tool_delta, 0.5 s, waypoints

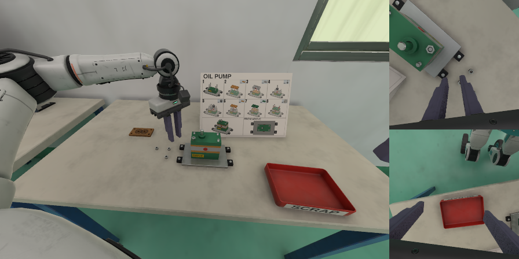R 370 156 112, -1 100 0, -92 -1 40, 128. L -77 334 382, 0 100 0, -71 0 -71, 25. Base. Head 24 38. Camera 430, 0 62 78, 100 0 0

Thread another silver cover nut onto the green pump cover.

R500500500 L469511549500500384500 E500500
